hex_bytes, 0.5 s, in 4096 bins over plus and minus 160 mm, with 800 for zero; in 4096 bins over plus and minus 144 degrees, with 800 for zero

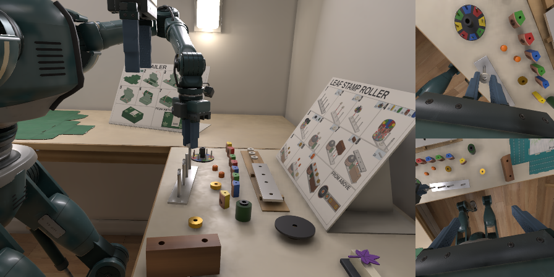R -114 23 518, 0 100 0, 4 0 -100, 110. L -39 244 788, 1 100 0, 66 -1 -75, 21. Base. Camera 328, 1 28 96, 100 -3 0

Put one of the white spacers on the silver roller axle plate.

800800800800800800000801802846800800800D49800800800
